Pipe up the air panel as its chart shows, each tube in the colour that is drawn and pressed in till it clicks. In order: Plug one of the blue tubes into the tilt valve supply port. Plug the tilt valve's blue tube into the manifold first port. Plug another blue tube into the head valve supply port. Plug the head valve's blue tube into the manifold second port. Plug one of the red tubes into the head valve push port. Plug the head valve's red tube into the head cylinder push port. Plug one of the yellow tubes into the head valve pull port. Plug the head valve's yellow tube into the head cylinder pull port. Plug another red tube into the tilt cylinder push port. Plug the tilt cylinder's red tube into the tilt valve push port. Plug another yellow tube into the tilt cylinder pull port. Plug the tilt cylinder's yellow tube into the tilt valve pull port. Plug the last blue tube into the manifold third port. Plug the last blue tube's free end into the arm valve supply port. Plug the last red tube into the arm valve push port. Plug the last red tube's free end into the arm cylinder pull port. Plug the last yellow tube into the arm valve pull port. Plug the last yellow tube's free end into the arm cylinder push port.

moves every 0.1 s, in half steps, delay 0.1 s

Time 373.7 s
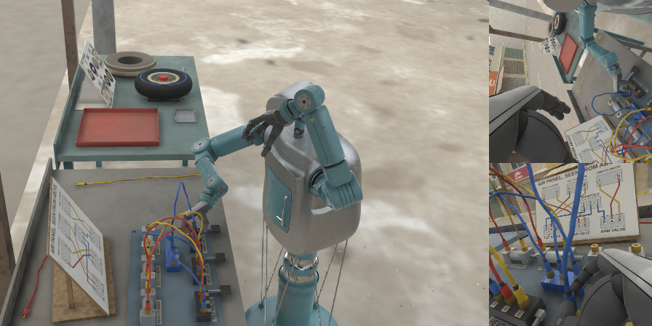C530 R478814660518559421402501479002t518534606i518558608m507546563e481789775 L522693613448581473537494407096t515512623i521394624m504394625e584711587

hold
hold
hold
R504504501499500506500
R508506502497500514500
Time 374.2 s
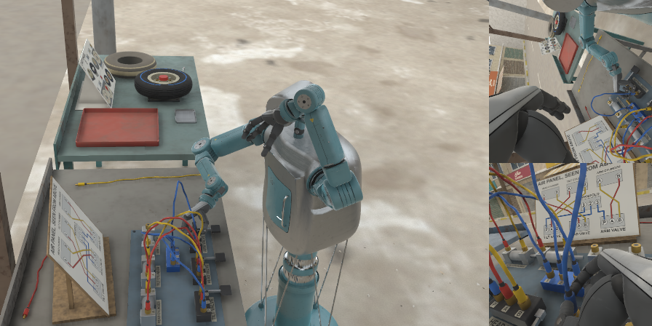C530 R478814660517559421402501479002t518534606i518558608m507546563e481789775 L522693613448581473537494407096t515512623i521394624m504394625e584711587

R508508502497500514500
R506512501500500510500
R506516501500500508500
R506518501498500508500
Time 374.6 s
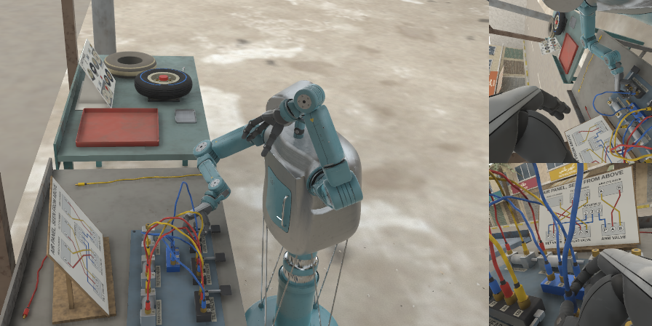C530 R479814660512559420403491479002t518534606i518558608m507546563e483791775 L522693613448581473537494407096t515512623i521394624m504394625e584711587

R506520503499500506500
R506524503499500506500e507510503
R506526503501500504500
R504528503502500502500
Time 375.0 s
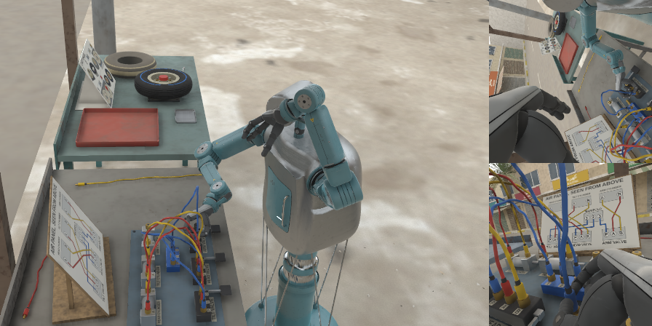C530 R479815660508557419404484479001t520535605i518558608m507546563e484793775 L522693614448581473537494407096t515512623i521394624m504394625e584711587

R504530503
hold
hold
hold
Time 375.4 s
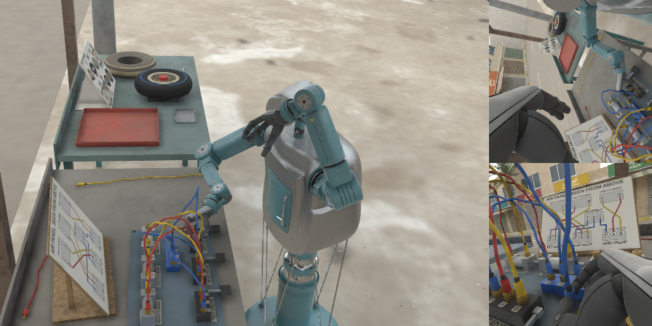C530 R479817660508557418404483479001t521536605i518559608m507546563e485794776 L522693613448581473537494408096t515512623i521394624m504394625e584711587

hold
hold
hold
hold
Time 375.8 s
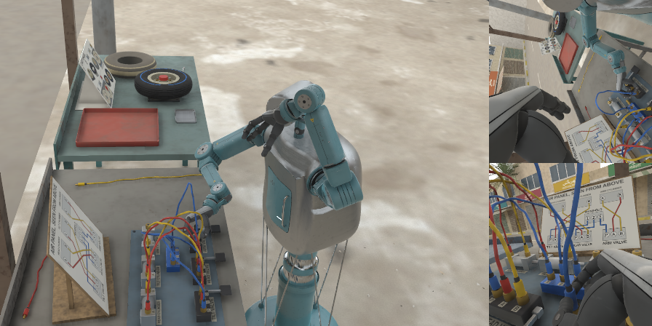C530 R479817660508558419404483479001t521536605i518559608m507546563e484794776 L522693613448581473537494408096t515512623i521394624m504394625e584711587

hold
hold
R502510500t499511494i503487492
R500500500t500504498i501495498
Rt500499500i500500501
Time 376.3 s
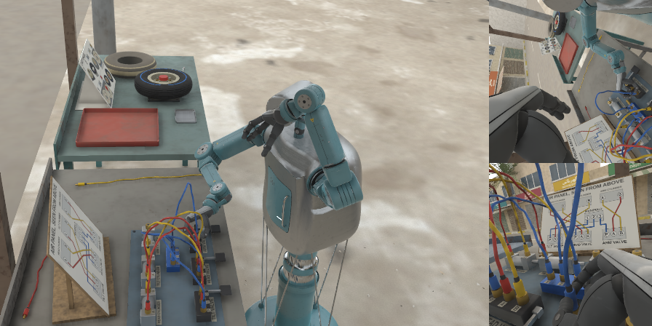C530 R479817660508558419404484479001t521536605i518559608m507546563e484794775 L522693614448581473537494407096t515512623i521394624m504394625e584711587

R500498502t500499500i500501500
R498486520t500498500i500502500
R496470544t500498501i500502499
R491454569502502500500t499494502i499506499m500499502e493458566
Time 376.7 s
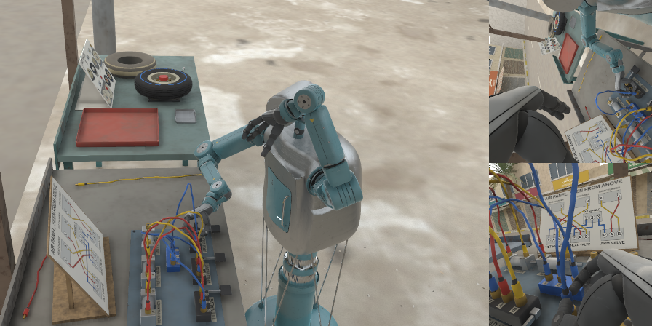C530 R479815663508558419403484479004t521534605i518561608m507546563e484793777 L522693613448581473537494407096t515512623i521394624m504394625e584711587

R486444585504506499500t498494501m500499505e495444578
R478440592506510499500t497495500m500500506e500436582
R468440594510514500500m500500506e505432578
R454442589516520501500m500500505e504430564
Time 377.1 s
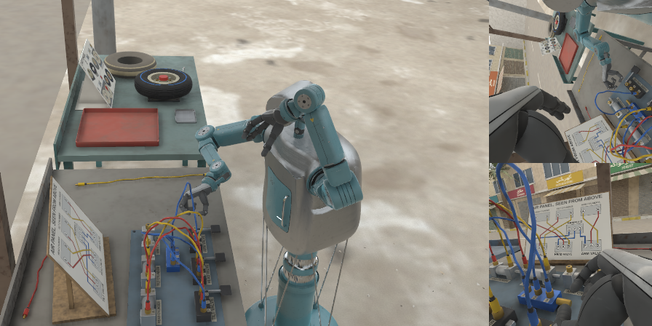C530 R475803681504561421402485484013t519527606i517567608m507545568e483782792 L522693613448581473537494407096t515512623i521394624m504394625e584711587

R444442579520524500500m500499505e499430545
R440444566523524498500t499500500
R441450554523522498500
R447458543520518500500
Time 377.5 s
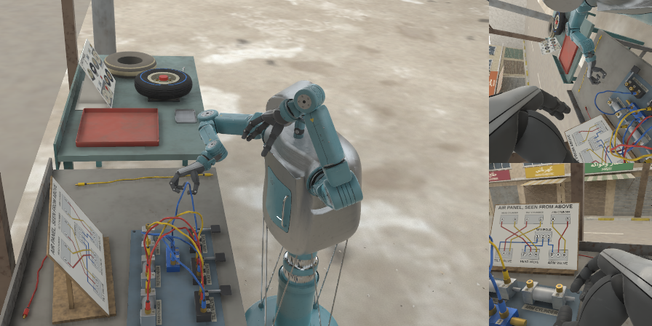C530 R463791697491572431401487498013t518527606i517567608m507544574e484768803 L522693613448581473537494408096t515512623i521394624m504394625e584711587

R457468530516514499500
R476482518510508500500
hold
hold
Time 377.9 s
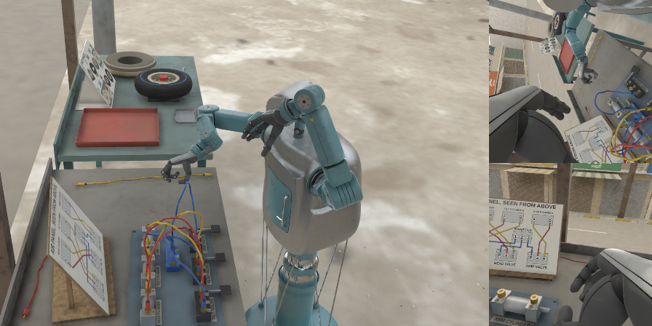C530 R455786703486578439401487505013t517527606i517567608m507544574e483762804 L522693613448581473537494408096t515512623i521394624m504394625e584711587

hold
hold
B501498507
B502494520
R500500500 B504489535
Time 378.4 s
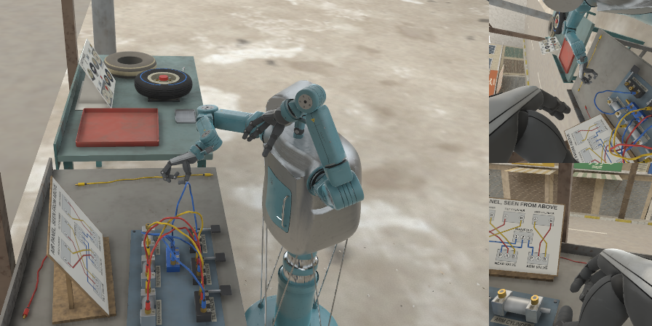C530 R455786702487578439401486504013t517527606i517567608m507544574e482762803 L523693613448581473539494408096t515512623i521394624m504394625e585711587

B506485547
B508482557
B508480565
B509478570
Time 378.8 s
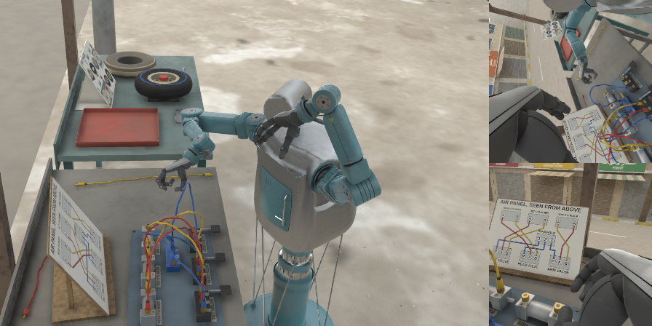C530 R453786687497578438402486488013t517527606i517567608m507544574e466762793 L534693610453581465553494415096t515512623i521394624m504394625e598711592

B509478571
B509478569
B508480564
B508482557
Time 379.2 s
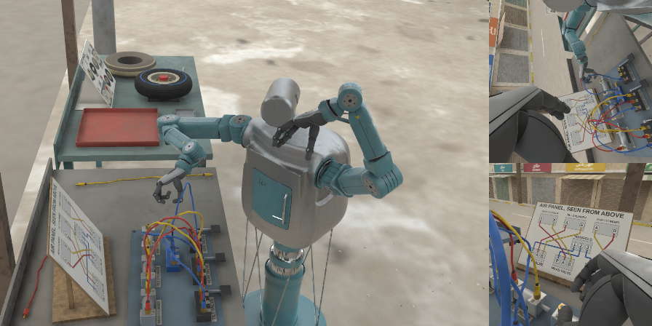C530 R455786663512578439407487465013t517527606i517567608m507544574e439761766 L552693608463581455572494430096t515512623i521394624m504394625e620711609

B506486547
B504489535
B502493521
hold
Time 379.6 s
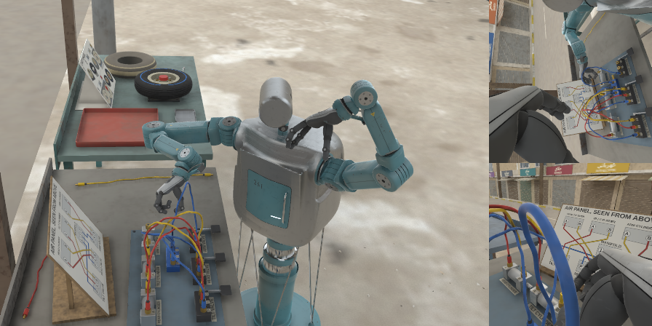C530 R457786653518578441412486455013t517527606i517567608m507544574e431762755 L560693609468581451579494439096t515512623i521394624m504394625e627711616

hold
hold
hold
hold
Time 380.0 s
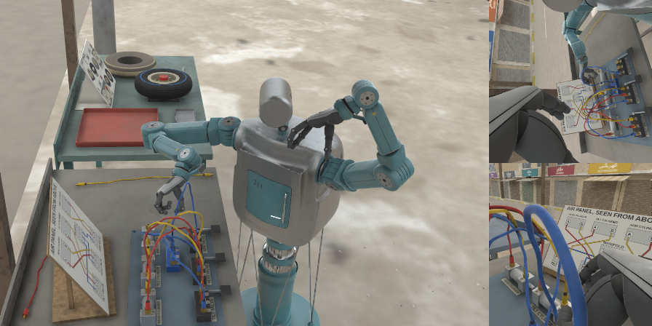C530 R457786653519578441412486455013t517527606i517567608m507544574e430761753 L561693609468581451579494439096t515512623i521394624m504394625e628711617

R479512514504502501500
R456524528509504504500
R435534542513506505500
R421542550517508505500
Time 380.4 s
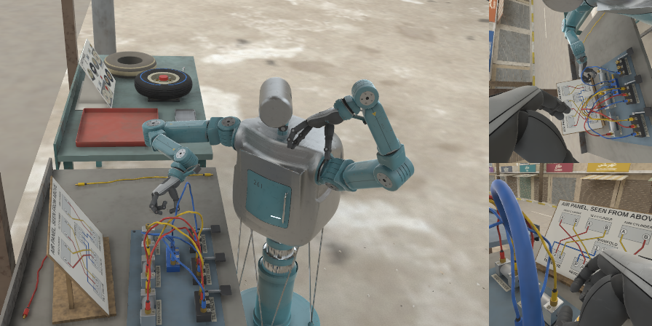C530 R451789657516581444411487456013t517527606i517567608m507544574e431761758 L561693609468581451579494439096t515512623i521394624m504394625e628711617

R410546554519510506500
R408546555521510506500
R406544555523510507500
R404542555523510507500
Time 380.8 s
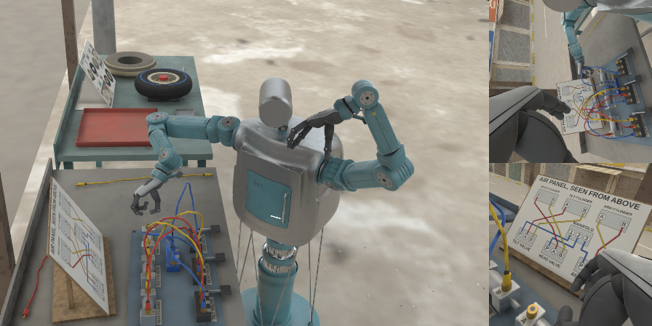C530 R432799669509589456409489460013t517527606i517567608m507544574e433759771 L561693609468581451579494439096t515512623i521394624m504394625e628711617

R402540554525510507500
R400538552527510507500
R399534550529510508500e498492498
R399532548531510508500
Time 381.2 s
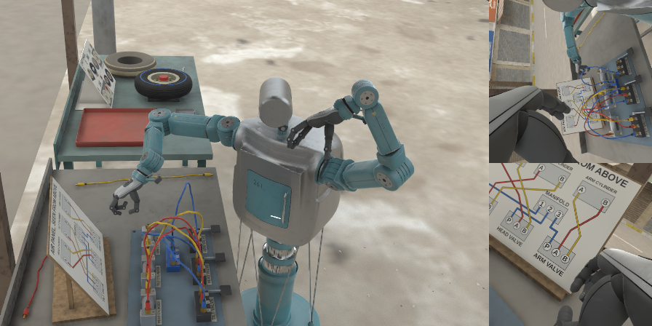C530 R410808681502596473407492465013t517527606i517567608m507544574e435758776 L561693609468581451579494439096t515512623i521394624m504394625e628711617

R396528545533508508500
R396526545535508509500
R392522542537510509500
R391520538539510510500
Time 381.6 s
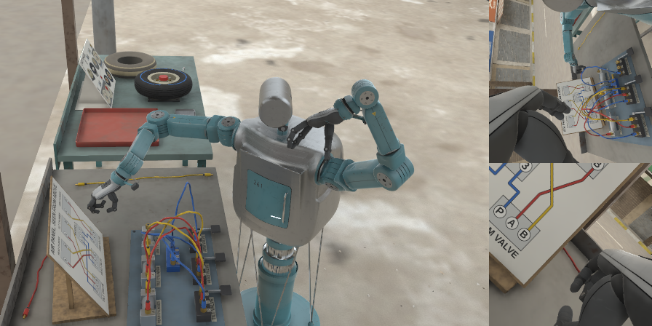C530 R387814692495600498405495469013t517527606i517567608m507544574e433758772 L561693609468581451579494439096t515512623i521394624m504394625e628711617

R393520536543510508500
R395520537545510509500e488508416
R406520533545508511500
R421518527543508510500
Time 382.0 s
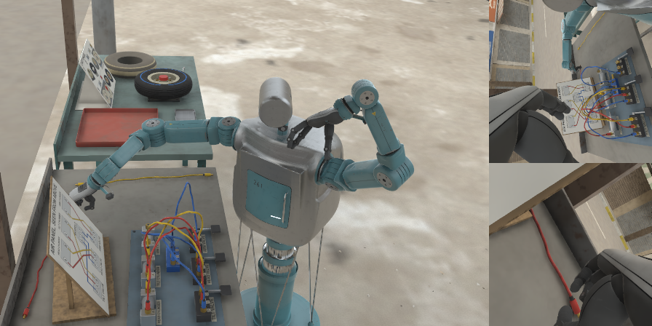C530 R364819701491595529403499475013t517527606i517567608m507544574e430760757 L561693609468581451579494439096t515512623i521394624m504394625e628711617

R443518520539508510500
R461516511533506506500
R478514506527504505500
R489510502519502506500
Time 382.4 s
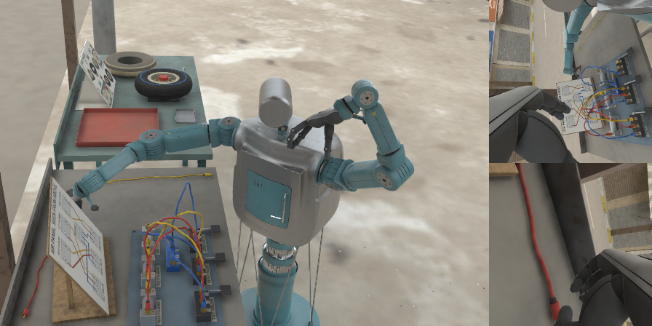C530 R353822706490584554402501480013t517527606i517567608m507544574e431764738 L561693609469581451579494439096t515512623i521394624m504394625e628711617

R496506499509500504500
hold
hold
hold
R499510506
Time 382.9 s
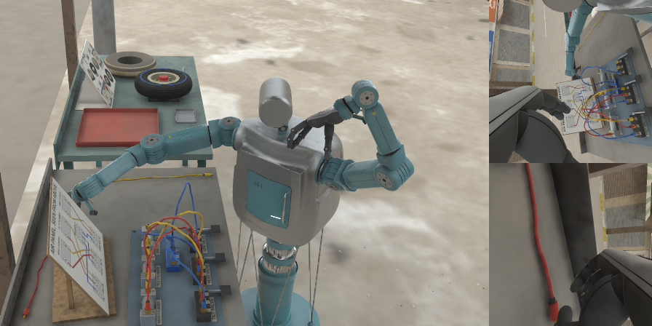C530 R352823706488580559402500480013t517527606i517567608m507544574e433765732 L561693609468581451579494439096t515512623i521394624m504394625e628711617

R497520514
R497526518
R496528520498500500500
R497526518
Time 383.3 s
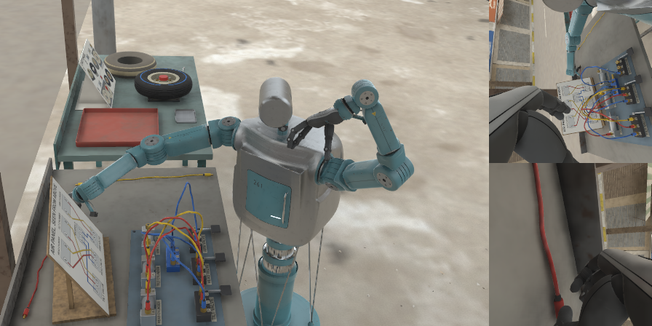C530 R352826709488580559402500480013t517527606i517567608m507544574e433767733 L561693609468581451579494439096t515512623i521394624m504394625e628711617

R497522516
R496516511
R498512510
R499508504
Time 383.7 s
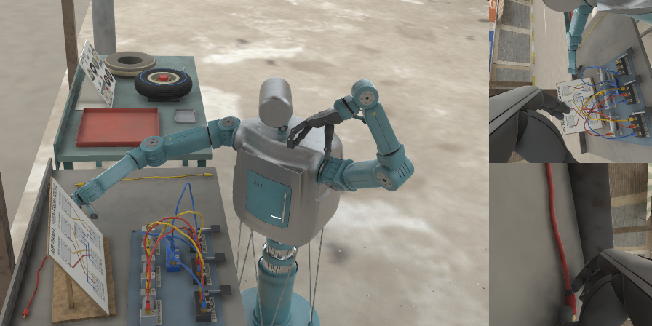C530 R351831712488580558402500480013t517527606i517567607m507544574e433769734 L561693609468581451579494439096t515512623i521394624m504394625e628711617

hold
Rt501499501i500501501
Rt501502501i500499501
Rt501504501i500496501
hold
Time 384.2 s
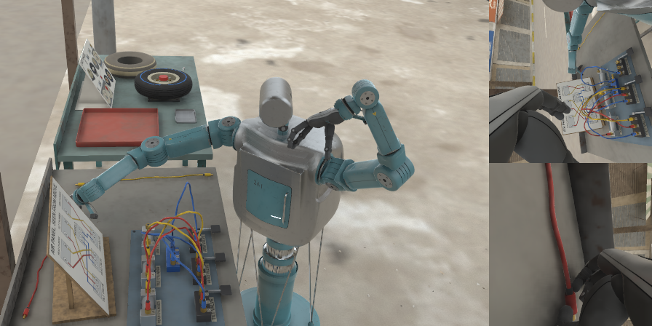C530 R351831712488580558402500480012t517528606i517566607m507544574e433769734 L561693609468581451579494439096t515512623i521394624m504394625e628711617

Rt501504500i500496501
Ri501496501
Ri501496501
Rt500502501i500496501
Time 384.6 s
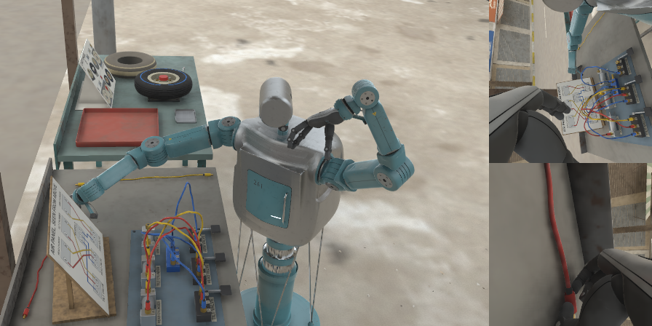C530 R351831712488580558402499480005t517532606i518562607m507544574e433769734 L561693609468581451579494439096t515512623i521394624m504394625e628711617

Rt500502501i500496501
Rt500501499i500498499
Rt502507496i502492496m500500498
Rt503513492i503487492m500500497
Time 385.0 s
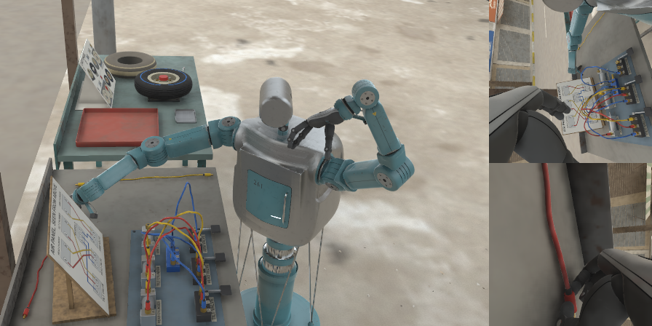C530 R351831712488581558402499480003t517533606i518560607m507544574e433769734 L561693609468581451579494439096t515512623i521394624m504394625e628711617

Rt503515492i503486493m500500497
Rt502516492i502485493m500500497
Rt502516491m500500497
Ri503485492m500500497
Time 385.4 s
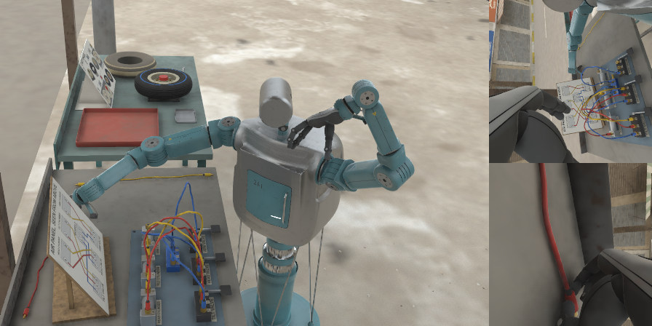C530 R351831713488580558402500480002t517534606i518559607m507544570e433769734 L561693609468581451579494439096t515512623i521394624m504394625e628711617

Rt503516491m500500497
hold
R502504500m500500497
R502486502
R497462506496500499500m500500497
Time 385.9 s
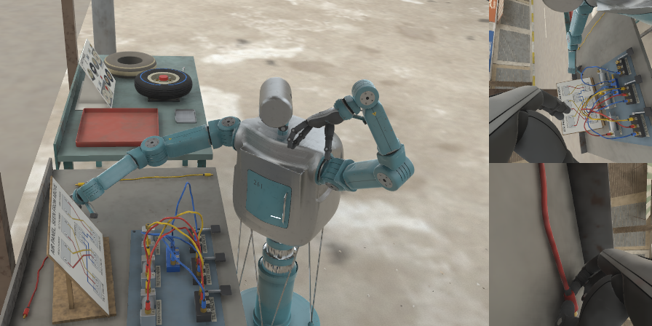C530 R351831713488580558402500480002t517534606i519558607m507544565e433769735 L561693609468581451579494439096t515512623i521394624m504394625e628711617

R484436519490502498500t502515491i502487492m500501498
R473424532484504497500t501511494i501491495m500501498
R469424535480504496500t501507496i500494497
R472428531478504496500e492460531
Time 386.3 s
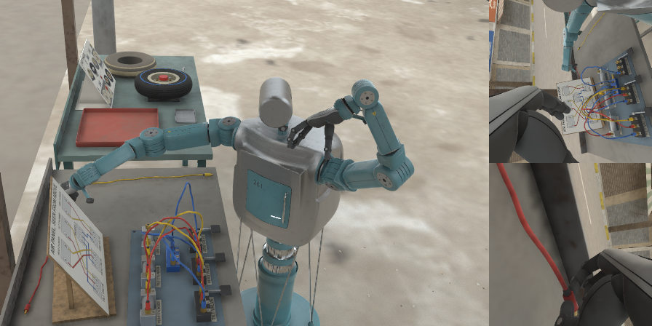C530 R347817717490585551402500482002t517534606i519558607m507545563e431763742 L561693609468581451579494439096t515512623i521394624m504394625e628711617

R477438524482502497500
R485450515486502497500
R493472507
R498490502
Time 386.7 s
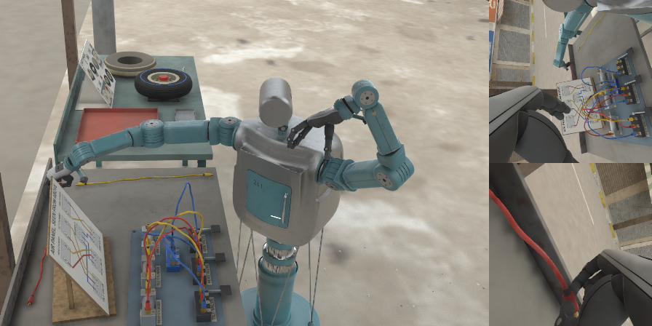C530 R343805721493591541401500484002t518534606i519558607m507545562e430756747 L561693609468581451579494439096t515512623i521394624m504394625e628711617

hold
hold
R500500500
B497501495
B490502482
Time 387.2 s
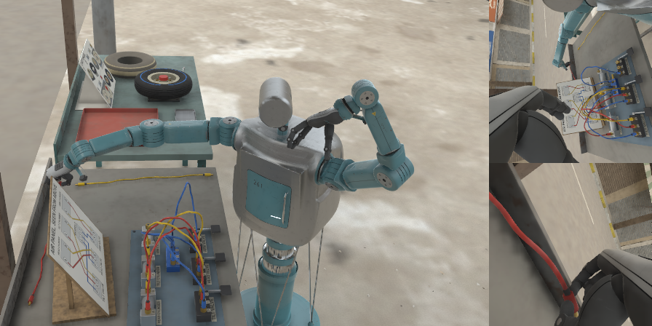C530 R343805721493591541401500484002t518534606i519558607m507545562e430756747 L561693609468581451579494439096t515512623i521394624m504394625e628711617

R500500502498500500500 B480504464
B472507450
B468508443
B468508444
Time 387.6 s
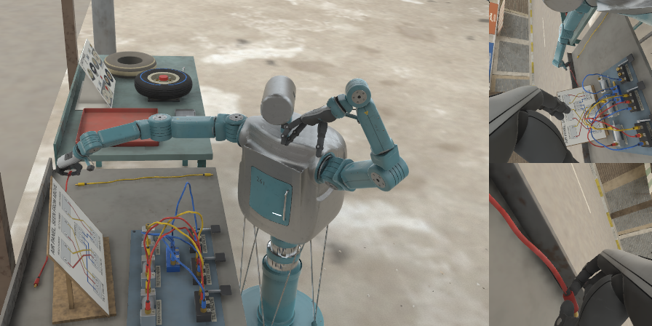C530 R349805749498591541400500494002t518534606i519558607m507545562e439756765 L555693615464581454573494431096t515512623i521394624m504394625e622711616

B473507452
R500500498 B481504466
B492502484
hold
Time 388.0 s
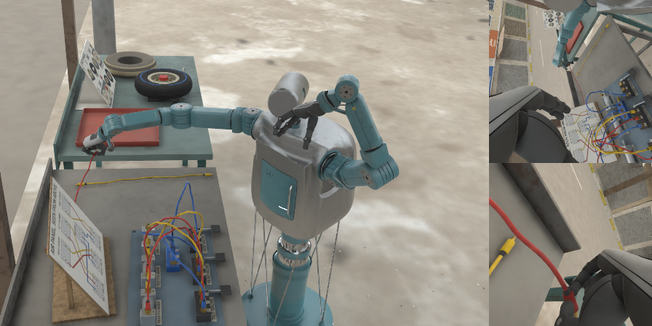C530 R365805788503591540400500509002t518534606i519558607m507545562e455756791 L549693626457581460562494422096t515512623i521394624m504394625e615711617

hold
hold
hold
hold
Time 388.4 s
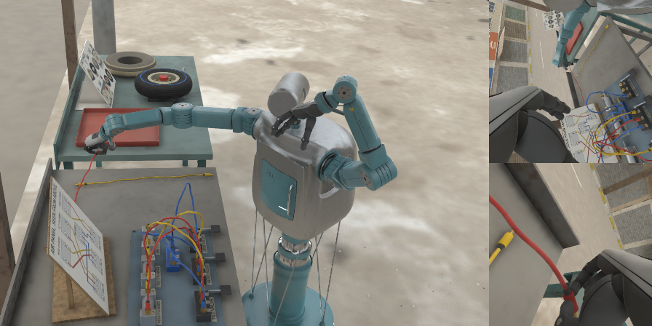C530 R365805788504591541400500509002t518534606i519558607m507545562e456756792 L548693625457581460561494421096t515512623i521394624m504394625e615711616

hold
hold
hold
R499498516494502501500
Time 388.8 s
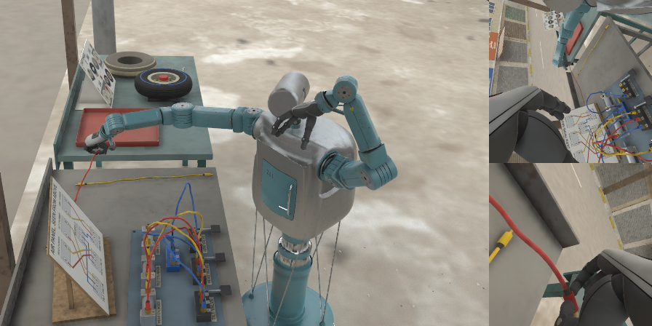C530 R365805788504591541400500509002t518534606i519558607m507545562e456756792 L548693625457581460561494421096t515512623i521394624m504394625e615711616

R498498532487504502500
R497504544485504503500
R497512546485504503500
R497514544487502502500
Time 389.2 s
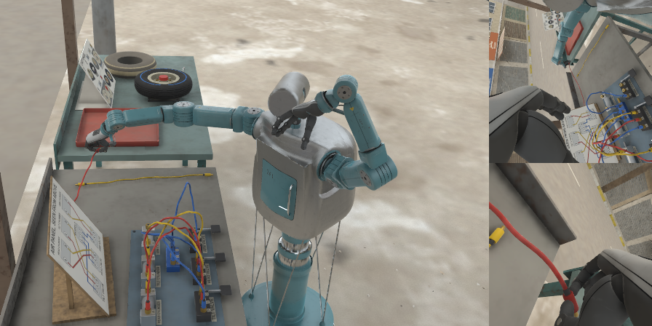C530 R365805794504594534401500511002t518534606i519558607m507545562e457756796 L548693626457581460561494421096t515512623i521394624m504394625e615711616

R501514539
R501508525
hold
hold
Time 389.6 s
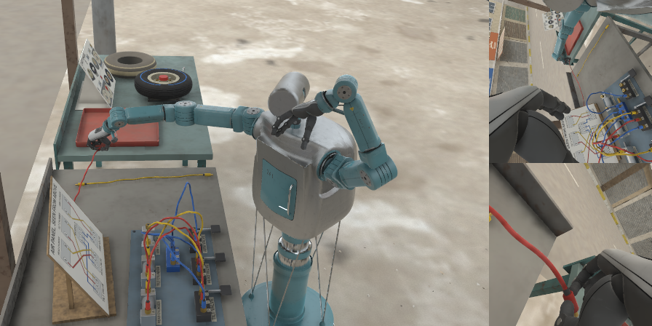C530 R364808802503596529401500512002t518534606i519558607m507545562e458757800 L548693626457581460561494421096t515512623i521394624m504394625e615711616

hold
hold
hold
hold
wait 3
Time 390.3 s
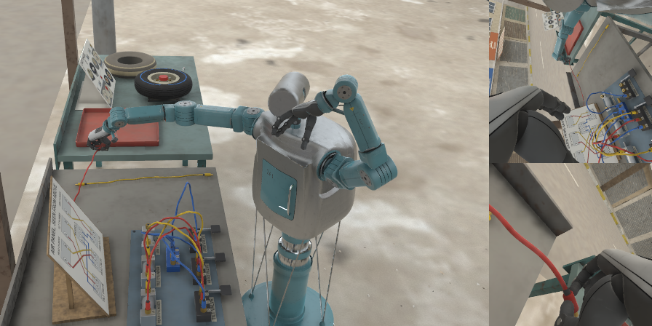C530 R364808802503596529401500512002t518534606i519558607m507545562e458757800 L548693626457581460561494421096t515512623i521394624m504394625e615711616

hold
hold
hold
hold
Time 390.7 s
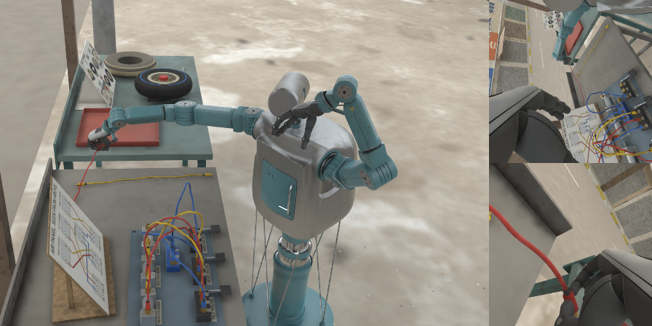C530 R364808802503596529401500512002t518534606i519558607m507545562e458757800 L548693626457581460561494421096t515512623i521394624m504394625e615711616

R505480495
R511464484500502500500
R526466462500506500500
R542480443500508498500
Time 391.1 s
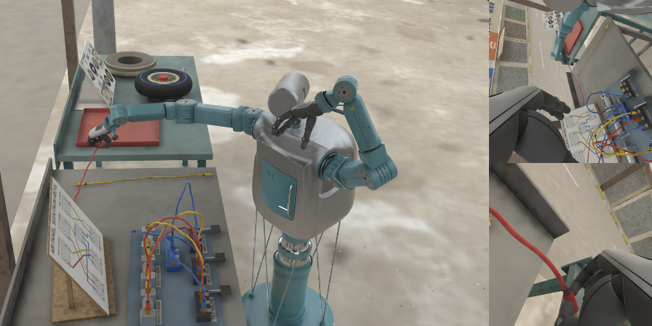C530 R366803799503596529401500513002t518534606i519558607m507545562e459756801 L548693626457581460561494421096t515512623i521394624m504394625e615711616

R553496435500510498500t501508495
R560506432500512500500t501510494i501492496
R559510438500512500500t501512493i501490495
R555508450500510498500t501513492i502489494e503496507
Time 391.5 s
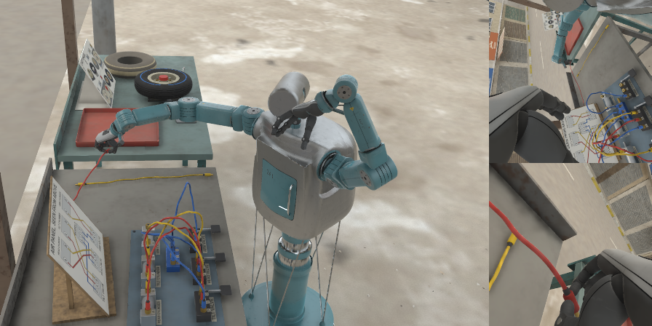C530 R378802785505596529402499520002t518534606i518558607m507545562e461755806 L548693626457581460561494421096t515512623i521394624m504394625e615711616

R547506458500510498500t502515491i503487493
R537502468498508498500t502516490i503486492
R522502482
R507500493500502498500t501512493i502489494
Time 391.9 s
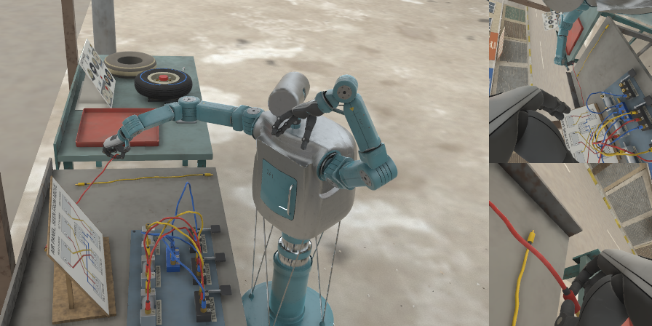C530 R387803777507596528404500526002t518535605i518558607m507545562e461755807 L548693625457581460561494421096t515512623i521394624m504394625e615711616

Rt501508496i501493497m500501499
Rt501507497i501494498
hold
Ri501494497m500500501
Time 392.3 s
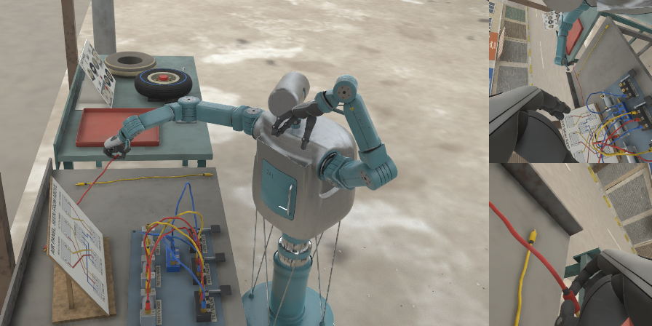C530 R387803777508596528404500527002t518535606i518558608m507546561e461755807 L548693626457581460561494421096t515512623i521394624m504394625e615711616

B500503497
B498511488
B496523476
B494535463
B492545453
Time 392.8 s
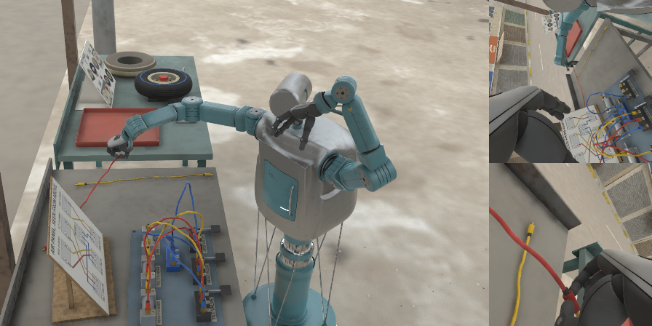C530 R392804781510596528405501531002t518535606i518558607m507546562e467755808 L547693624456581462558493419096t515512623i521394624m504394625e614711612

B491552445
B491558439
B491561435
B491562434
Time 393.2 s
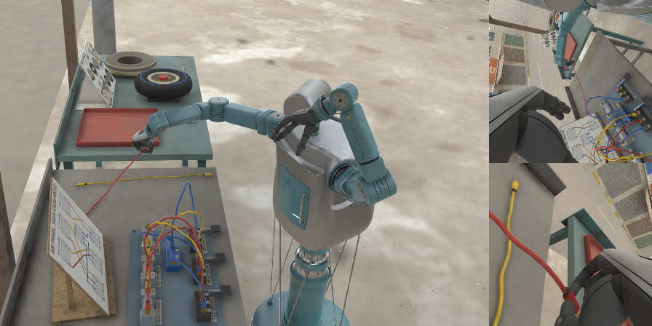C530 R418803796514596526411500546002t518535606i518558607m507546563e497755810 L545693615450581470544494410096t515512623i521394624m504394625e609711592

B491560436
B491555441
B492548448
B494540457
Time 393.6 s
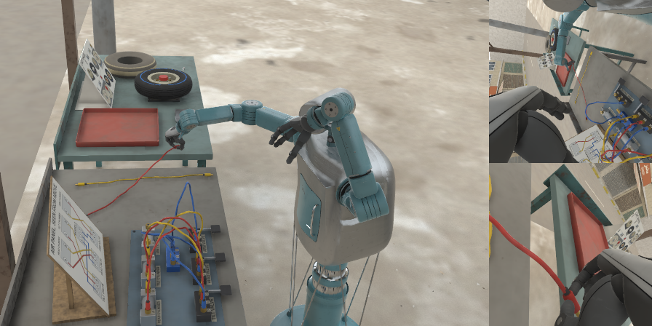C530 R452803807518596523422500563002t518535606i518558607m507546563e531755806 L540693605445581480525494403096t515512623i521394624m504394625e598711570

B495530467
B497519480
B499507492
hold
